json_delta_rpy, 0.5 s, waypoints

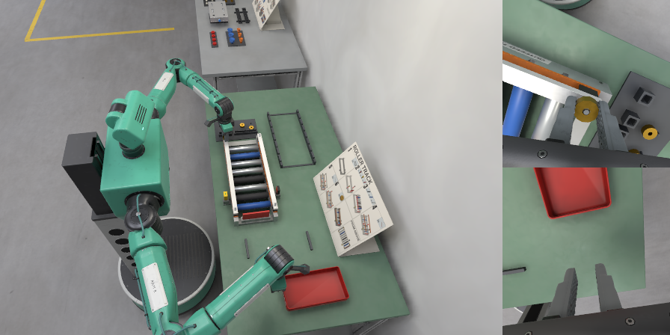R 489 -478 192, 0 0 -100, -2 -100 0, 22. L 420 317 103, 0 0 -100, -20 98 0, 25. Base. Camera 312 -827 1350, 13 59 -80, 98 -18 3

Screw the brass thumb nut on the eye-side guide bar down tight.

{"right": {"position": {"x": -0.4, "y": -0.1, "z": 0.4}, "rotation": {"roll": -0.3, "pitch": -0.1, "yaw": -0.7}}, "left": {"position": {"x": -0.5, "y": -0.1, "z": 0.4}, "rotation": {"roll": 0.0, "pitch": 0.0, "yaw": -54.6}, "grip": 0.00}, "base": {"forward": 0.0, "left": -0.1, "turn_left": 0.1}}
